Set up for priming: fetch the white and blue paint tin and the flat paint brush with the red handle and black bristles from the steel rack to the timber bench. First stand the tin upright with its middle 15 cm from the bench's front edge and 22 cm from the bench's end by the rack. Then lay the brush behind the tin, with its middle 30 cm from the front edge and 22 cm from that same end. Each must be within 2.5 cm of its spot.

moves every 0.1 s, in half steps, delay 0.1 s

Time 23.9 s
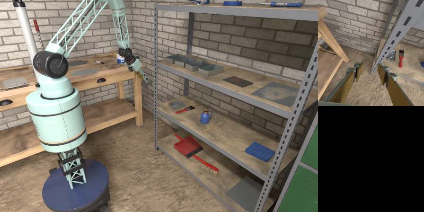C528 R469663687539583540573498432055e418477634

R583544414
R587546419498504499500
R590544425499504497500
R592546434501506498500
R598548444501508498500
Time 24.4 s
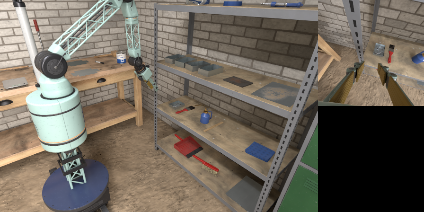C528 R492675666541583539571499430055e443487622

R606552462502510497500
R610554479503510495500
R611554496503512495500
R610554511504512493500
R605556522504512493500
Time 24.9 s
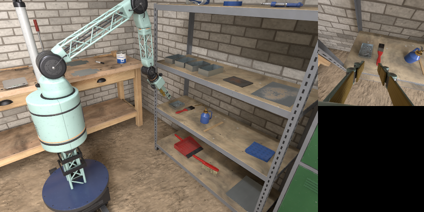C528 R521690658545581538565500424055e464504614

R604562528504512493500
R596564533504512493500
R588570535504510493500
R575570535504508493500
R561568531503508495500
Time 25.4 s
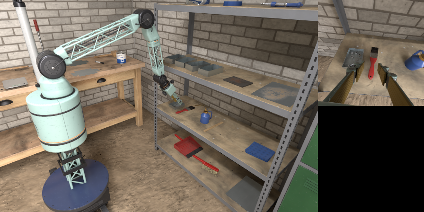C528 R548708666550579536558500419055e475526615

R543560525
R528556519
R517546515503502495500
R509536512
R502520508
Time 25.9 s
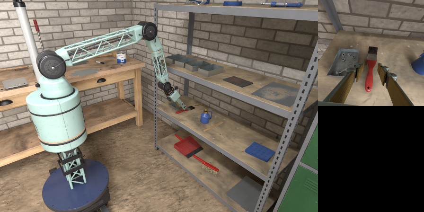C528 R558724671553577535555500417055e479546618

hold
hold
hold
hold
R500504500
R501510498
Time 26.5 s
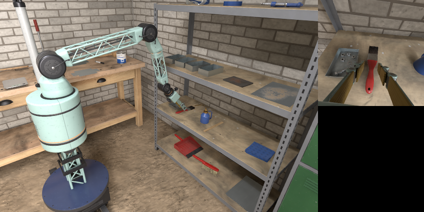C528 R558725671554577536555500417055e480549619

R501512498500502500500
R501510498
R501510498
R501512498498502499500
R501512498
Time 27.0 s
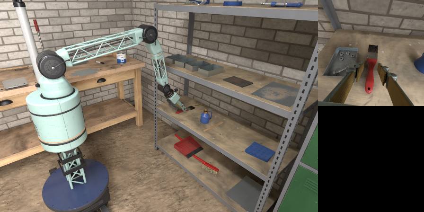C528 R558728671554577535554500416055e480551619

R500510500
R500510500
R500512500
R500512500
R500512500
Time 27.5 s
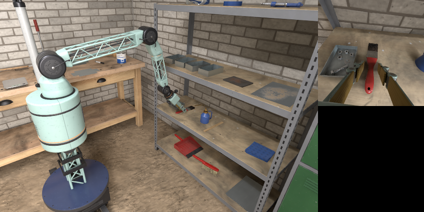C528 R558731671554577534554499416055e480554620

R500500500
hold
hold
hold
hold
hold
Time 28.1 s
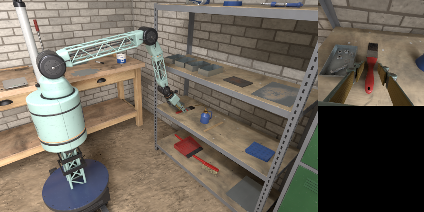C528 R558731671554577534554500416055e480555620

R500498500
R500498500500500500460
R500498500500500500460
R500500500500500500460
R500500500500500500460
R500500500500500500471
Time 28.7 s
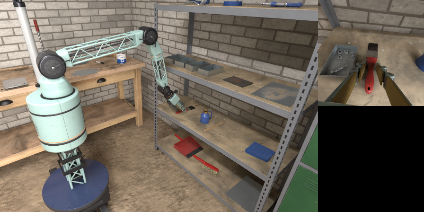C528 R558731671554577534554500416036e480554620

hold
hold
hold
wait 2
R497480498
R490460494
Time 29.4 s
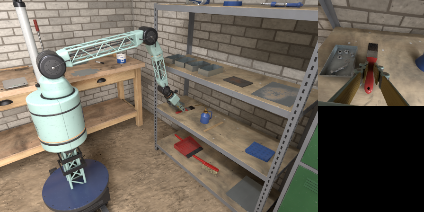C528 R558731671554577534554500416021e480554620

R471440490499502502500
R457430491499506502500
R434420489499512502500
R418416489499516502500
R405422488496518502500
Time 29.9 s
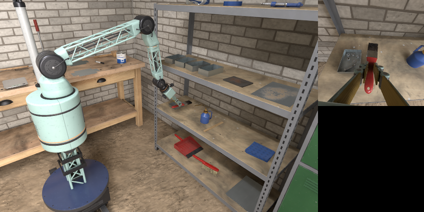C528 R546712668556576532549501413021e475537621

R398430489496518502500
R391436492496520502500
R388440493495522501500
R387444494494522503500
R386446496495522501500
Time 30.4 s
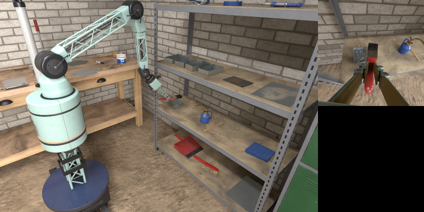C528 R518694666560577522534501406021e455514632

R384448497495522501500
R383448498495522501500
R382450500495522501500
R381450502495520501500
R382452507495518501500
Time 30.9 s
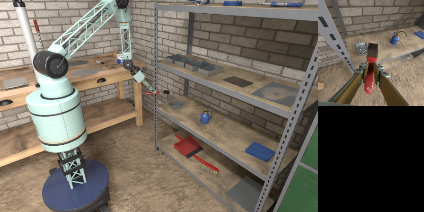C528 R486679665562578510516500401021e429498644

R383452510495516501500
R382450519496514500500
R386450528497512501500
R391450543497508501500
R399450557
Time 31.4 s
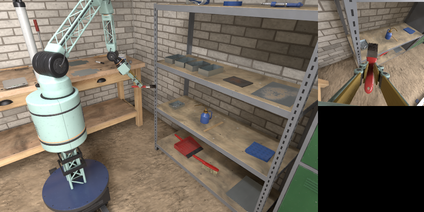C528 R456665671563577502505498400021e398484651

R409450572499500502500
R416450583502496501500
R425450593502494501500
R429450597503490499500
R434452600503488499500
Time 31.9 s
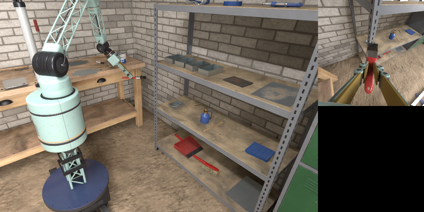C528 R433651691563577502507497400021e373475652

R438452605503486499500
R441452605503486499500
R444452607504486500500
R446452608504484500500
R446452608504482500500
